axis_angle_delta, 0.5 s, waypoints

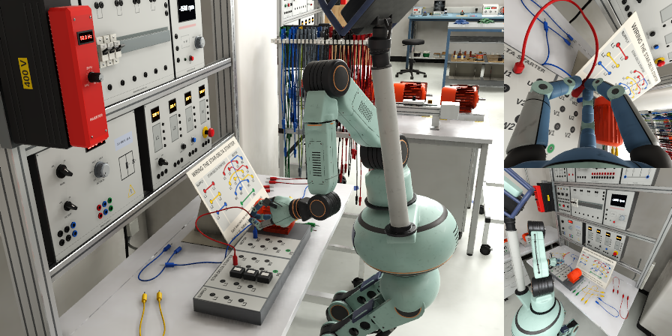R 316 249 174, 90 -22 -36, -10 -94 34, 4, tips 0 -20 146, 4 0 146, -5 3 147. Base. Camera -183 1585 881, 33 -87 -36, -94 -34 -3

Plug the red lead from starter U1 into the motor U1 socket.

position: 2.2 -3.8 -6.8; rotation: 0.26 -0.82 -0.52 18.9; gripper: 1.6; thumb: 0.0 1.7 -0.8; index: -2.4 -1.1 -1.8; middle: 2.5 -1.4 -1.9
base: 0.0 0.0 0.0
